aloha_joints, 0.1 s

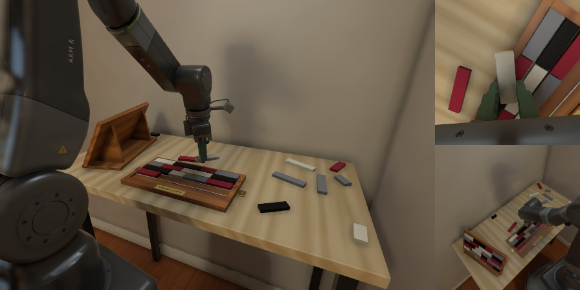R joints -7 26 104 0 43 55, 483 -15 67, 13 2 -99, -73 -67 -11, 23. Torso joints 408. Base. Camera -20 -364 342, 80 47 -37, 51 -86 0
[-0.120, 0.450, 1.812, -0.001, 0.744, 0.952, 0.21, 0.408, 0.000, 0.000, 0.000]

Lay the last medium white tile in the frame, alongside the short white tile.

[-0.223, 0.364, 1.950, -0.024, 0.674, 1.328, 0.13, 0.408, 0.000, 0.000, 0.000]
